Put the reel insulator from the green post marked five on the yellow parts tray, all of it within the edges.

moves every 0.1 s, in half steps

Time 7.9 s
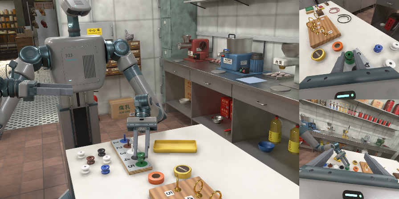C517 R426566508595515526528489405128e322617534 L486639508494564423400500508034e507637632

L515444519
L530448538500496500500
L550460564500494500500
L564472581500490500500
L574486592502488501500
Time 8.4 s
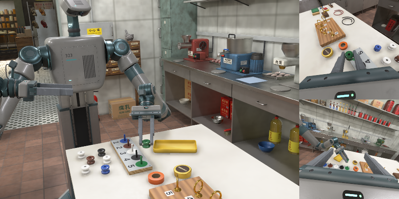C517 R426566508595515526528489405128e322617534 L494629518497564423400500504034e514635637

L577494594503486499500
L579504595503484499500
L577512594503484499500
L574524591503486499500
L568534585502486501500
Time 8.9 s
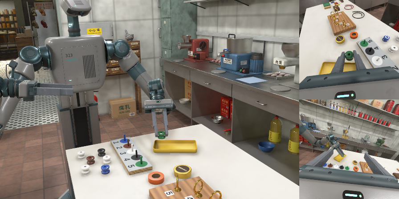C517 R426566508595515526528489405128e322617534 L511631539505565424400500493034e522633659

L554544569502490501500
L539548550500492500500
L524542528501494498500
L510532514
L503516506
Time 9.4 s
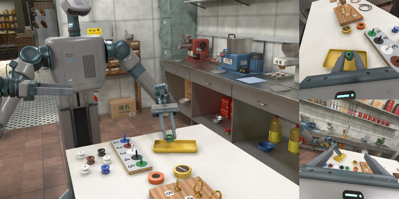C517 R426566508595515526528489405128e322617534 L520640549510566425401500487034e521634675

hold
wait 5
L497498501
hold
hold
hold
